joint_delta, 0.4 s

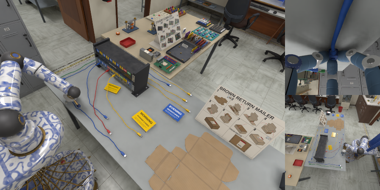R joints -67 75 -54 127 -60 -89 -37, 374 259 17, -1 65 -76, -88 36 32, 9, tips 0 -14 144, 13 9 145, -7 3 146. Torso joints 587. Base. Camera 188 -579 944, 51 39 -77, 69 -72 8

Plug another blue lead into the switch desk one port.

R490470478516470502511491t500507498i492494496m509495495
